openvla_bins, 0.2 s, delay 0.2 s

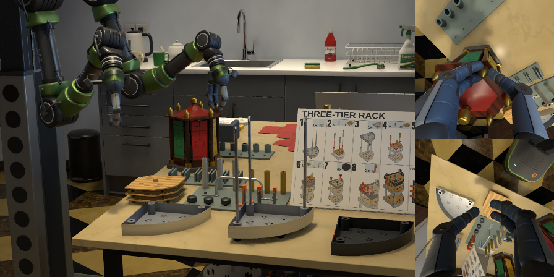R -265 -51 1919, 2 97 23, -22 -21 95, 19, tips 0 -18 145, 12 18 147, -12 17 146. L 36 -112 2381, -1 96 28, 53 24 -81, 6, tips 0 12 144, 12 -11 146, -12 -10 146. Base. Camera 639, -2 -97 -22

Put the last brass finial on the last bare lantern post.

128 128 128 128 128 128 38 128 128 128 128 128 128 128 128 128 128 128 128 128 128 128 24 128 132 128 128 126 128 128 124 128 128 128 128
